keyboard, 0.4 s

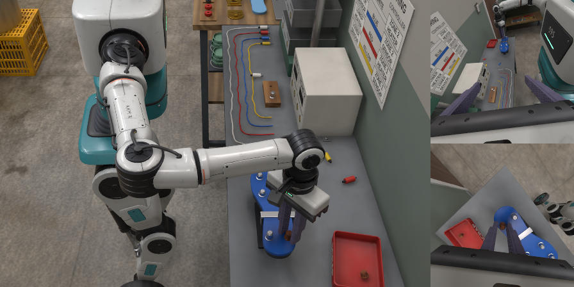R 166 859 621, 0 100 0, -66 0 75, 25. L 24 594 1314, 24 66 -72, -97 12 -22, 128. Base. Camera 956, 0 69 73, 100 0 0

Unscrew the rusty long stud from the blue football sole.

R> e12
